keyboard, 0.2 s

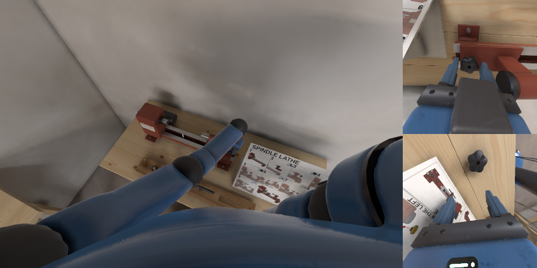R 459 880 66, -18 98 -5, -57 -15 -81, 70. L 148 821 384, -4 100 2, -86 -4 50, 51. Base. Camera 1718, 0 86 50, 100 0 0

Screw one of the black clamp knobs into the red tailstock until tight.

L> f1 w1 q11
